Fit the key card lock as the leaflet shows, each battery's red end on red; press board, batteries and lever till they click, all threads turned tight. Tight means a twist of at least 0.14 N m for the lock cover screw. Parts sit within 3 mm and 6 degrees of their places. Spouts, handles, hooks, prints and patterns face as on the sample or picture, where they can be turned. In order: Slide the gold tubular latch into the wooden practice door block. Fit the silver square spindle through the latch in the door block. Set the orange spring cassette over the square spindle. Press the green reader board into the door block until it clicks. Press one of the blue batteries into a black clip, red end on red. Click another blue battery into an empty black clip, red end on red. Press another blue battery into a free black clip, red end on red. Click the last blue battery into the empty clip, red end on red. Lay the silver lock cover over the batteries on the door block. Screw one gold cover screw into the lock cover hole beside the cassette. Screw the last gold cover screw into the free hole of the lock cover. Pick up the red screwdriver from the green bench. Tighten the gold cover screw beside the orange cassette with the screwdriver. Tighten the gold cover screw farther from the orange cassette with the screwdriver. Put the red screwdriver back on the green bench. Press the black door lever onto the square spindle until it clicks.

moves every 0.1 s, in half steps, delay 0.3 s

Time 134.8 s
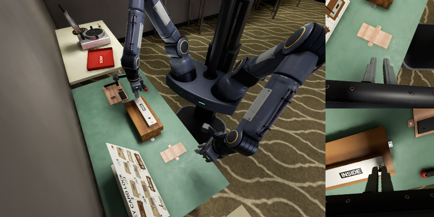C550 R459665413500600500468500595006e474546461 L534659327462586533566500575013e596555350

hold
R501502504
R501504502
R501506502
R501506502
R502506501
R502506501
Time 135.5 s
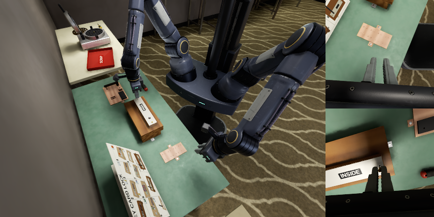C550 R459666413500600500468500595006e474546461 L534659327462586533566500575013e596555350

R500506500
R500506500
R501508502
R501508502
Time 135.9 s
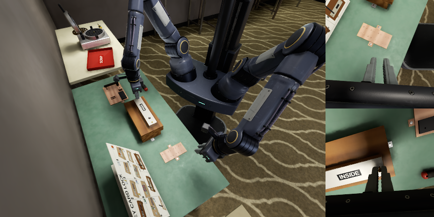C550 R459667413500600500468500595006e473547460 L534659327462586533566500575013e596555350

R501506502
R501506502
hold
hold
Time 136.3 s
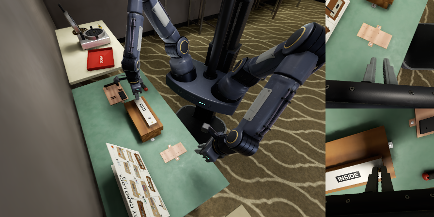C550 R459669413500600500468500595006e472548459 L534659327462586533566500575013e596555350

R501498502
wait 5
R502498501500546500500
R502498501500594500500
R501498502500618500500
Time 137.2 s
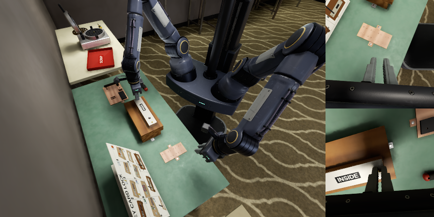C550 R459670413500600500468500595006e472548458 L534659327462586533566500575013e596555350

R501498502500622500500
R500498500500622500500
R500498500500618500500
R500498500500618500500
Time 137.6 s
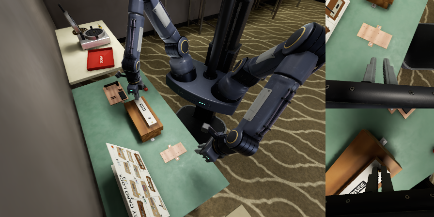C550 R459670413500600500531500595006e474547456 L534659327462586533566500575013e596555350

R501500502500622500500
R501498502500620500500
R499498502500620500500e527494470
R499500502500620500500
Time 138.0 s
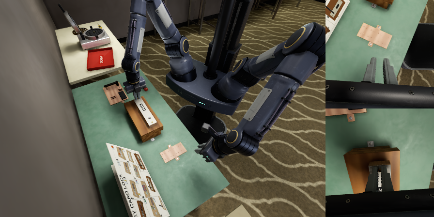C550 R459670413500600500587500549006e478546452 L534659327462587533566500575013e596555350

R499500502501618502500
R499500502501622502500
R499500502500622500500
R499500502500620500500
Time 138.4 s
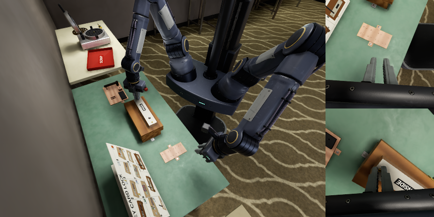C550 R459670413501600500591499458006e483544446 L534659327462586533566500575013e596555350

R499500504500618500500
R501500504500618500500
R501500504502618499500
R501500504502620499500
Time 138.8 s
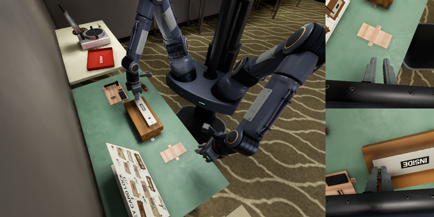C550 R459670413500600500527500404006e488544440 L534659327462586533566500575013e596555350

R501498504502620501500
R501500504502622501500
R501500504500620500500
R501500504500620500500
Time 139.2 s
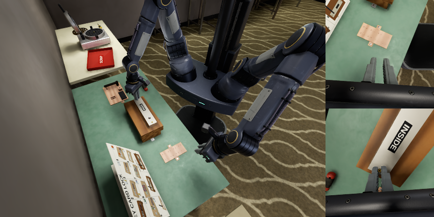C550 R459670413501600500445500416006e494544433 L534659327462586533566500575013e596555350

R501498504500620500500
R501500504502618499500
R503500503502620499500
R502500501502620499500
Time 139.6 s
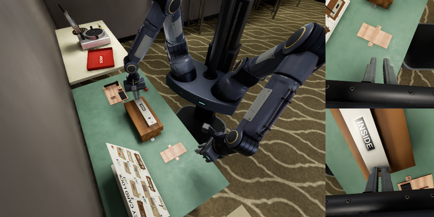C550 R459670413500600499403500476006e502547424 L534659327462586533566500575013e596555350

R502498501502620499500
R502498501502618499500
R502498501502610499500
R501498502501572502500e526532466
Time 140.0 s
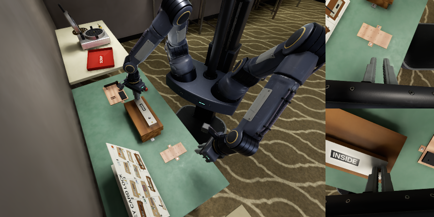C550 R459670413500600500425501566006e510552414 L534659327462587533566500575013e596555350

R501498502501530502500
hold
hold
R501498502500498500510
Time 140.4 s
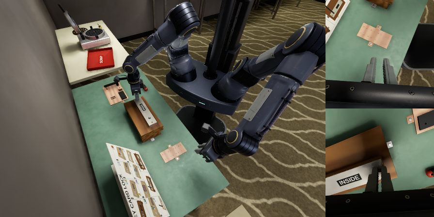C550 R459670413500600500478500598006e517559406 L534659327462586533566500575013e596555350

R501498502500494500508
R502498501500492500500
R502498501500484500500
R501498502500446500500
R501500502500404500500
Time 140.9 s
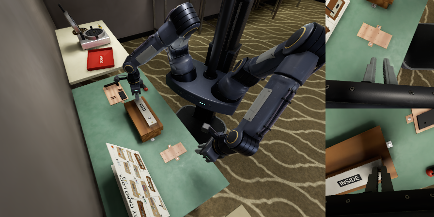C550 R459670413500600500479500598006e518560405 L534659327462586533566500575013e596555350

R499500502500382500500
R499500502500376500500
R499498502500376500500
R501498502500378500500
